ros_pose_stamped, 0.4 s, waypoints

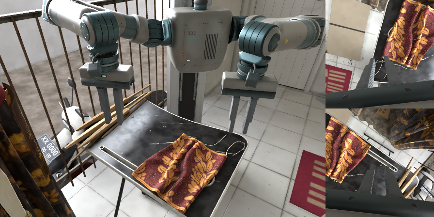R 602 -424 949, -1 0 -100, -35 -94 1, 26. L 680 -70 926, 0 0 -100, -35 -94 0, 26. Camera 1138 -371 1329, -82 14 -55, 17 99 -1
right_pose: {position: {x: 0.6015, y: -0.4244, z: 0.9487}, orientation: {x: 0.984, y: -0.177, z: -0.006, w: 0.003}}
right_gripper: {position: 0.0259}
left_pose: {position: {x: 0.6796, y: -0.0703, z: 0.9264}, orientation: {x: 0.984, y: -0.177, z: 0.001, w: 0.001}}
left_gripper: {position: 0.0265}

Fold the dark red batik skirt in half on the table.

right_pose: {position: {x: 0.7336, y: -0.3145, z: 0.9308}, orientation: {x: 0.940, y: -0.341, z: -0.001, w: 0.001}}
left_pose: {position: {x: 0.6402, y: -0.0888, z: 0.9183}, orientation: {x: 0.941, y: -0.337, z: -0.002, w: -0.001}}
